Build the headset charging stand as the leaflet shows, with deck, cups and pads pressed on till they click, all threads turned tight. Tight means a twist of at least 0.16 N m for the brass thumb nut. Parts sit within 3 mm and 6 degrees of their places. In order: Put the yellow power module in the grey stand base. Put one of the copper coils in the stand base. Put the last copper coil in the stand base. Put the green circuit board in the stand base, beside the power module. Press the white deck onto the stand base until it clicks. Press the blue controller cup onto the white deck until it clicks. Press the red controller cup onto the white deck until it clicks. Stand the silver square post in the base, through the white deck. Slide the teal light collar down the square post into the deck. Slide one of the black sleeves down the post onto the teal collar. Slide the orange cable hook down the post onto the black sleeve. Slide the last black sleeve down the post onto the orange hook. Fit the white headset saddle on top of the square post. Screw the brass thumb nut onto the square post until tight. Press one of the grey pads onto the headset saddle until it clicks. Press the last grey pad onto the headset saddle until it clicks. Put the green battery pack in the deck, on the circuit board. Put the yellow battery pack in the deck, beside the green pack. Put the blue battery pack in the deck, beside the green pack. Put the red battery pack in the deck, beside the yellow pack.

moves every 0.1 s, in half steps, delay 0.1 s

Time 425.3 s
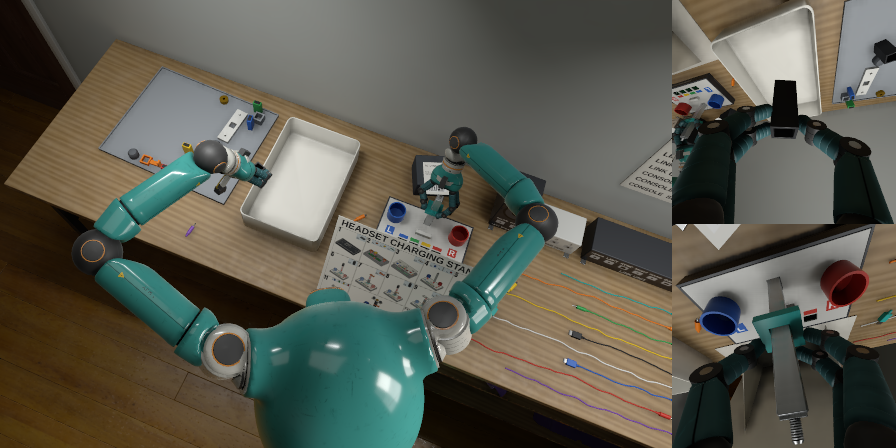C565 R592838423481587454585491448036t500471646i512528647m488520646e630770383 L466793425532587537425500566023t500521645i512480646m488481646e396750350

R500552502485500504500
R500546500
R500526500500500500500
hold
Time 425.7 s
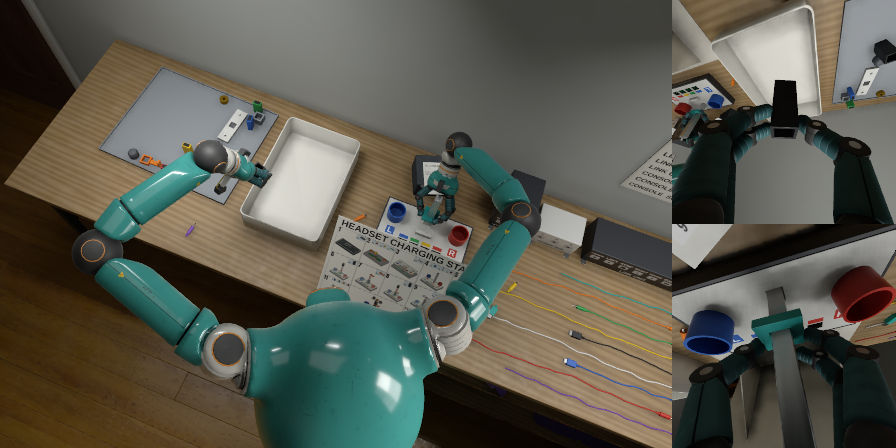C565 R592847423479583448585489449036t500471646i512528647m488520646e627776386 L466793425533587537425500566023t500521645i512480646m488481646e396750350

R500500500
hold
R500504500
R502518500
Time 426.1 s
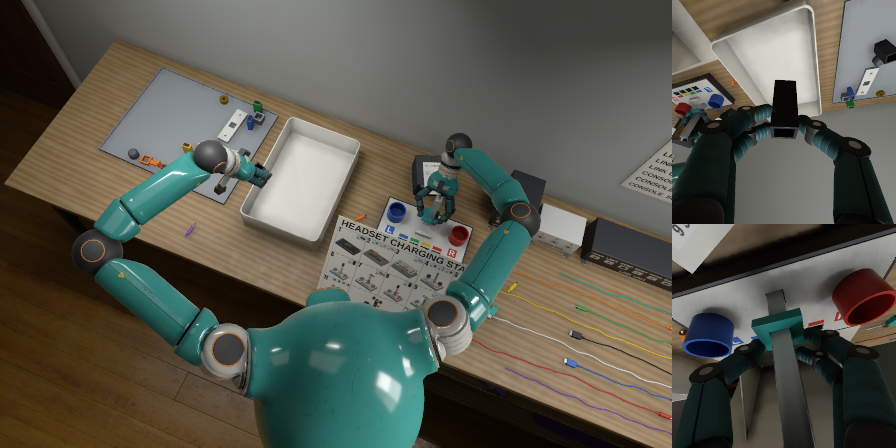C565 R592847423479583448585490449036t500471646i512528647m488520646e627777386 L466793425533587537425500566023t500521645i512480646m488481646e396750350

R502534500
R502542500
R502540500
R502532500
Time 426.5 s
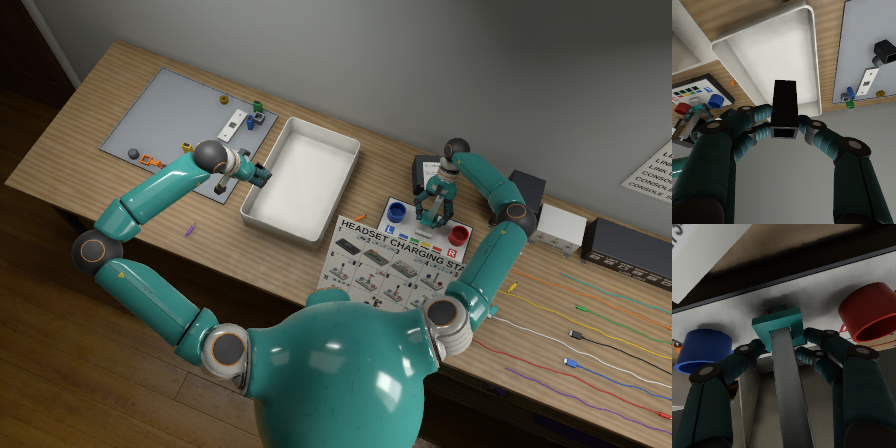C565 R592855423479583448585490449036t500471646i512528647m488520646e625781387 L466793425533587537425500566023t500521645i512480646m488481646e396750350

R502524498
R502512500
hold
hold
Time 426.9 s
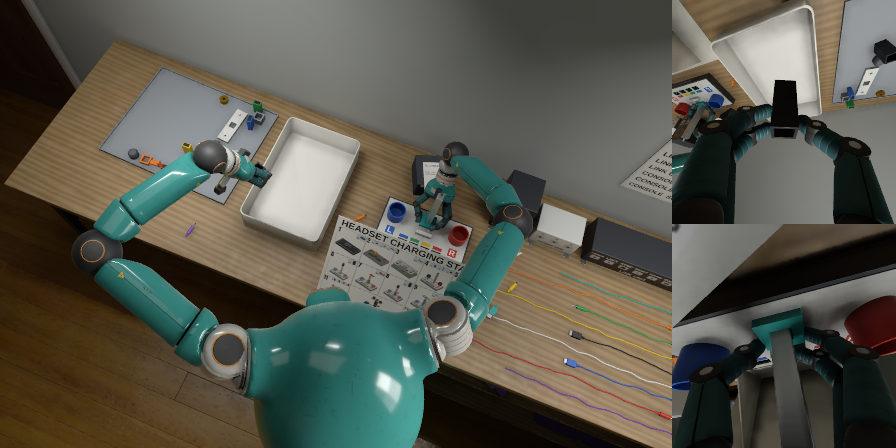C565 R592858423479583449585490449036t500471646i512529647m488520646e625782387 L466793425533587537425500566023t500521645i512480646m488481646e396750350

Rt500505499
Ri500492499
Rt500503499i500495499
Rt500501500i500499500
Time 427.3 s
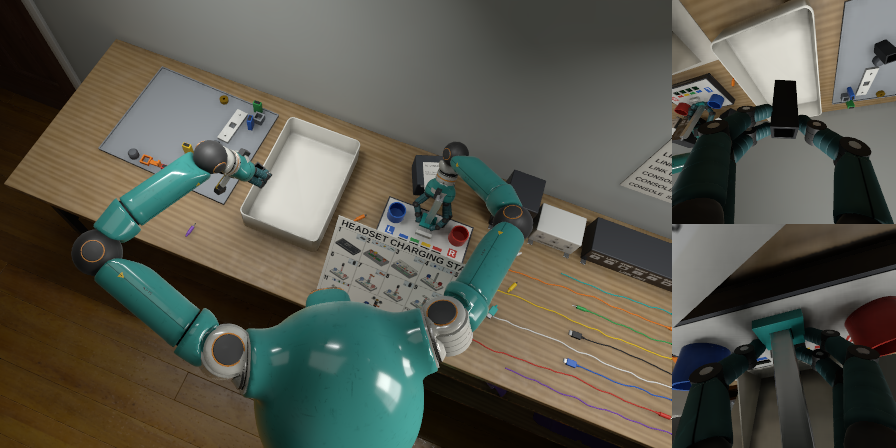C565 R592858423479583449585490449036t500471645i512529647m488520646e625783387 L466793425533587537425500566023t500521645i512480646m488481646e396750350

Rt500499500i500501500m500501500
Rt500497500i500502500m500503500
Rt500495500i500503500m500504500
Rt500493500i500505500m500508500
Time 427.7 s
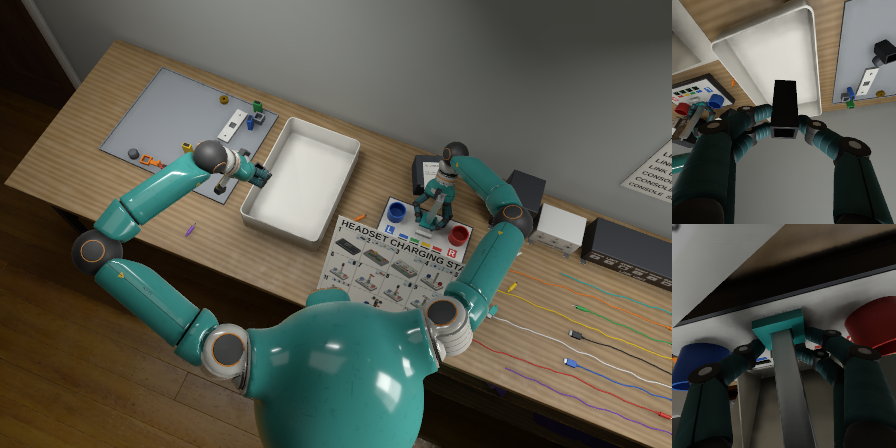C565 R592858423479583449585490449039t500470645i512531647m488522646e625783387 L466793425533587537425500566023t500521645i512480646m488481646e396750350

Rt500493501i500503500m500510501
Rt500493501i500501500m500509501
Rt500493501i500499500
Rt500493501
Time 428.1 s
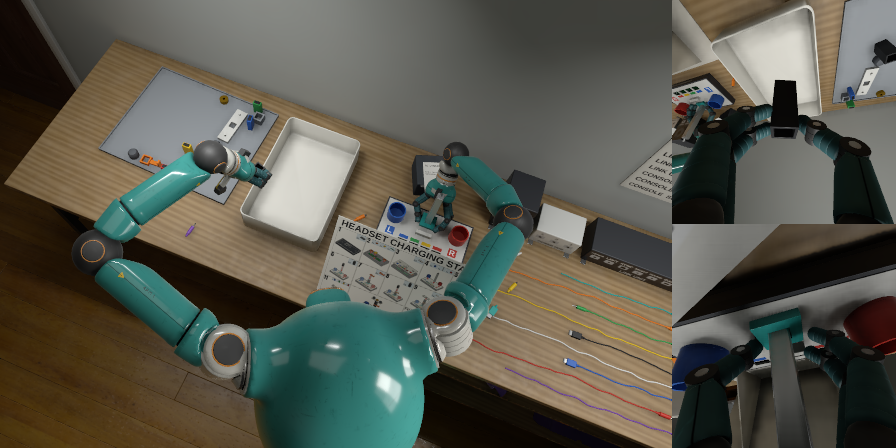C565 R593858423479583449585490449048t500468645i512534647m488532647e625782387 L466793425533587537425500566023t500521645i512480646m488481646e396750350

R500498502t500492501
R503486510t500492501
R507468521t500493501
R512442530t500502500
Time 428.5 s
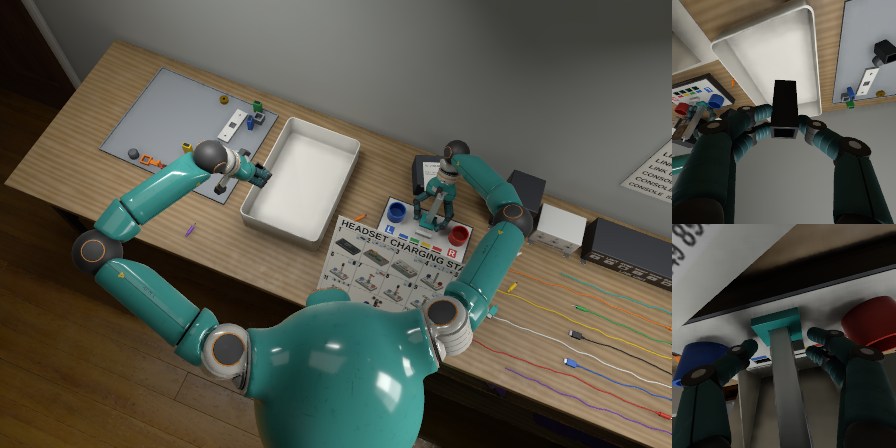C565 R593855425479583449585490449055t500460646i512533647m488533647e624781388 L466793425533587537425500566023t500521645i512480646m488481646e396750350

R512418530t500505500
R507396519
R503378508e505440497
R502370502e505436491 Lt500488496i500509497m500509497
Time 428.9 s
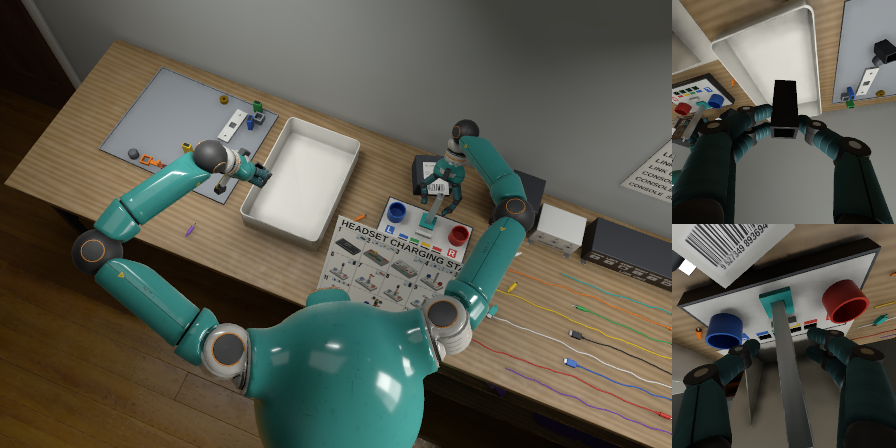C565 R595833430479583449585490449051t500465646i512533647m488533647e624772388 L466793425533587537425500566023t500521645i512480646m488481646e396750350

R498370500500502500500e501440494
R488372500502508498500
R470384500505518497500
R438408497509538495500
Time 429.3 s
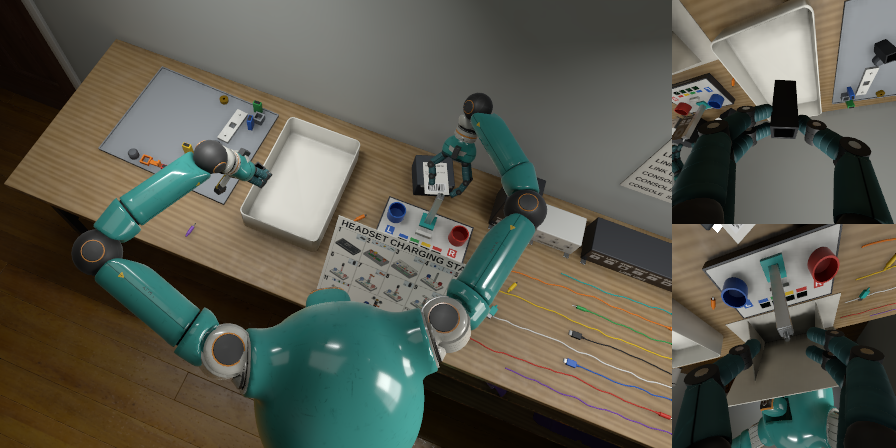C565 R592806429476585452581491443051t500465646i512533647m488533647e625759386 L466793425533587537425500566023t500521645i512480646m488481646e396750350

R412428495513556494500
R398434494515566496500
R398438494512568502500
R398442494509566507500
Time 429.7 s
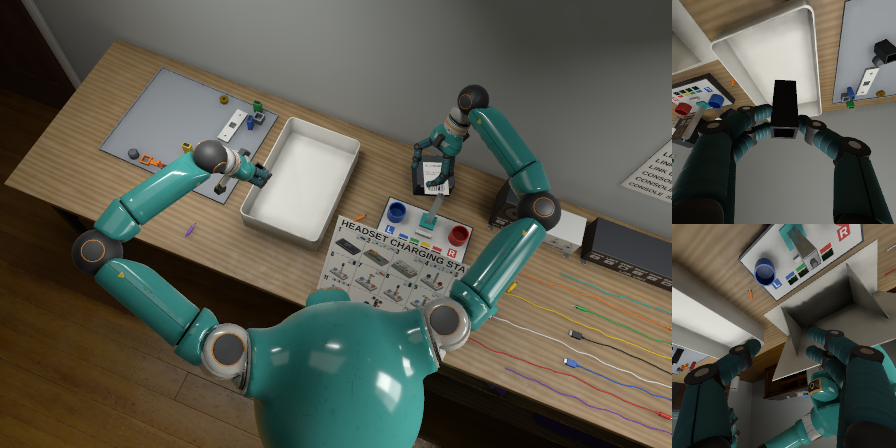C565 R571791429462589474548495412051t500465646i512533647m488533647e629752380 L466793425533587537425500566023t500521645i512480646m488481646e396750350

R408456495507560509500
R436492497503542508500
R464520499501524506500
R486520502499510504500e505502497
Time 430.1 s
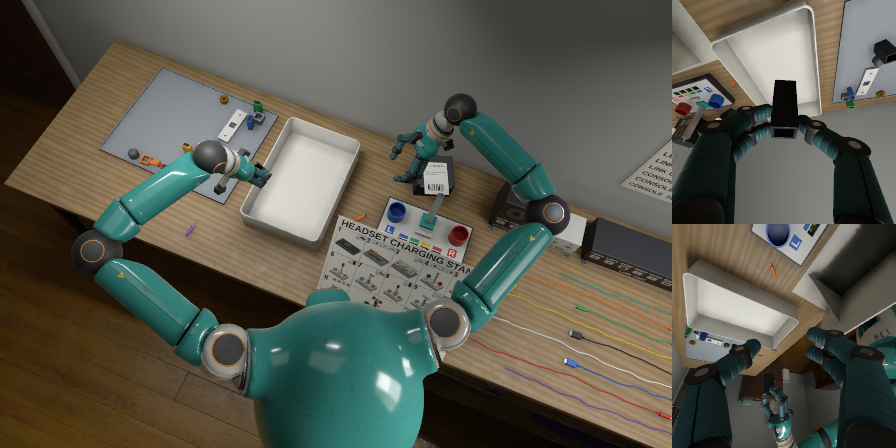C565 R556787428452587491518500402051t500465646i512533647m488533647e631750377 L466793425533587537425500566023t500521645i512480646m488481646e396750350

R498506502e503494494
R500500500e503496494
hold
hold
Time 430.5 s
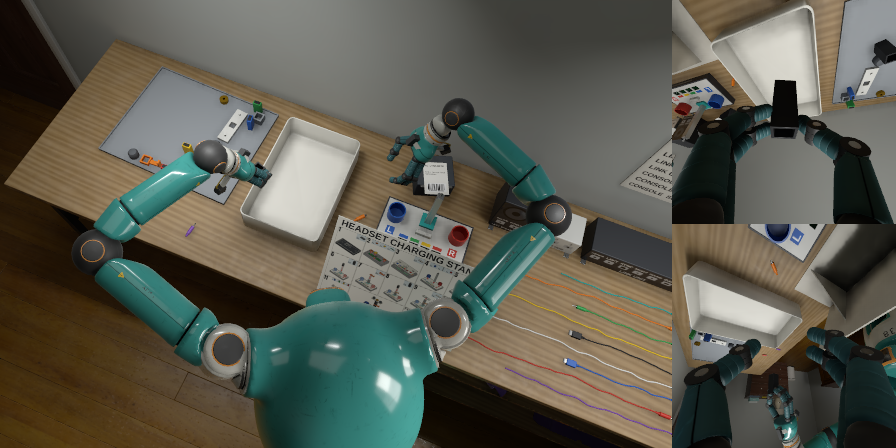C565 R556788428450586492516500401051t500465646i512533647m488533647e631749377 L466793425533587537425499566023t500521645i512480646m488481646e396750350

R500504500500500500500
R500500500
B500501497
B500503491
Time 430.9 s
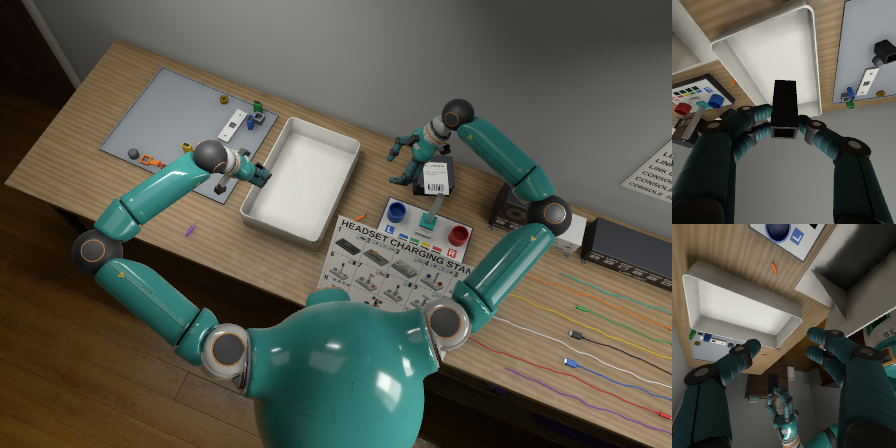C565 R556788428450586492516500401051t500465646i512533647m488533647e631749376 L467793425533587537425500566023t500521645i512480646m488481646e396750350

B499507483
B499511474
R498500500 B499514466
B500517459
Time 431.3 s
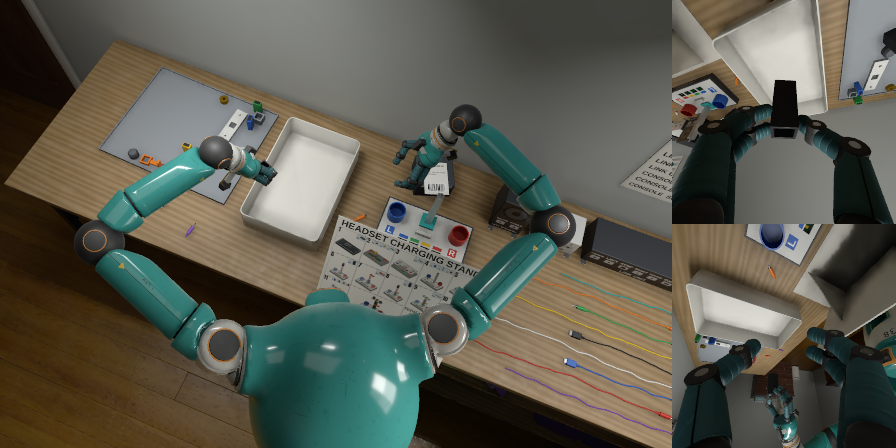C565 R561788424450586495509500400051t500465646i512533647m488533647e632749367 L472793427535587535430500572023t500521645i512480646m488481646e396750358

B500520452
B500523445
B499525439
B499527434
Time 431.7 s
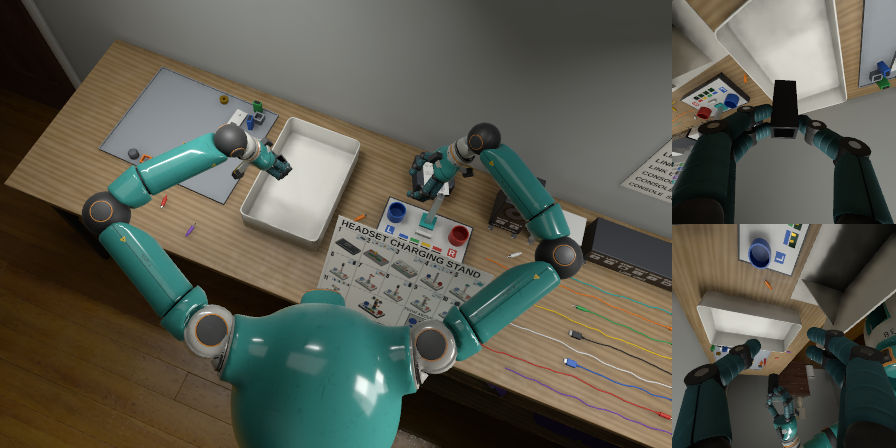C565 R571788415450586504493500400051t500465646i512533647m488533647e632749347 L483793432540587528443500582023t500521645i512480646m488481646e397750376

B500529429
B500531425
B500532422
B500534418
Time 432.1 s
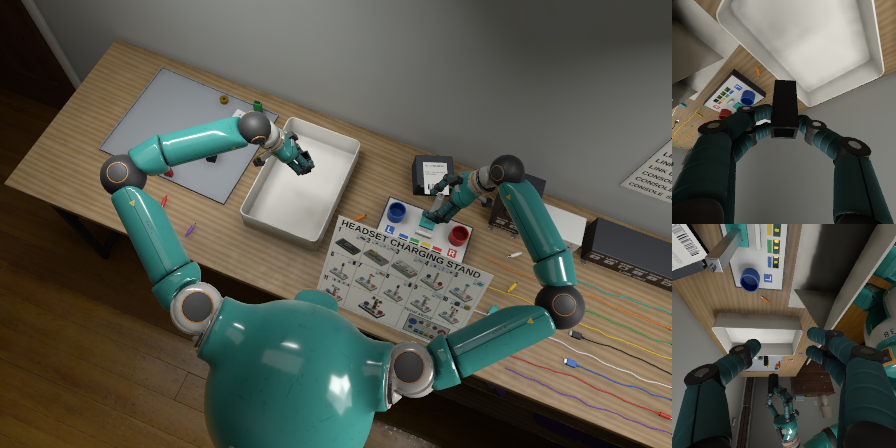C565 R582788399452586515471500404051t500465646i512533647m488533647e626749319 L500793436546587519463500593023t500521645i512480646m488481646e404750401

B501534418
B501534417
B500534418
B500534418
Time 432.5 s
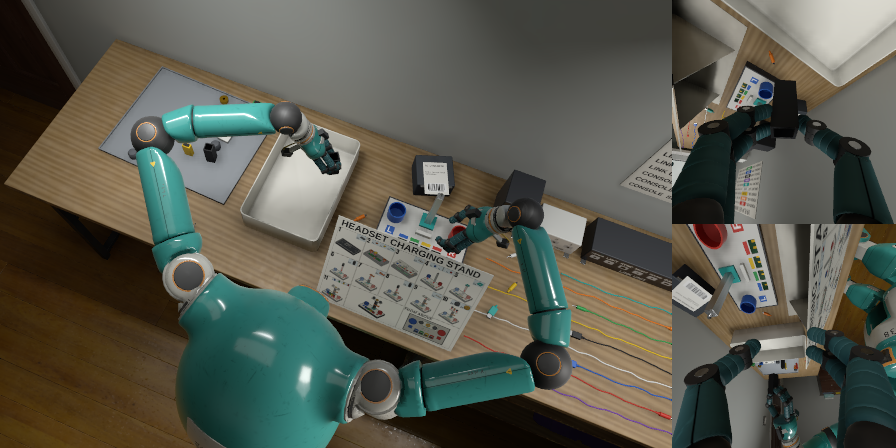C565 R590788380457586526448500415051t500465646i512533647m488533647e612749291 L519793436549587507487500599023t500521645i512480646m488481646e417750425

B500533420
B500532422
B500530426
B500529429
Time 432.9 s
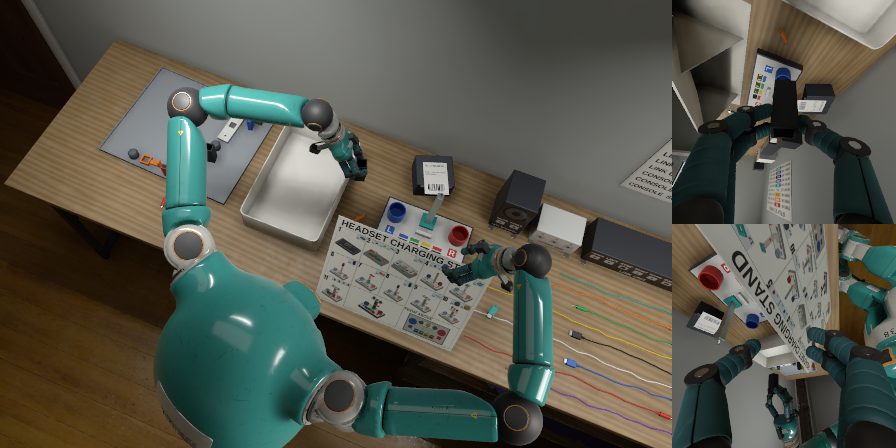C565 R592788360464586536429500429051t500465646i512533647m488533647e593749269 L537793431549587495511500599023t500521645i512480646m488481646e435750444

B500527435
B500525440
B500522447
B499519454
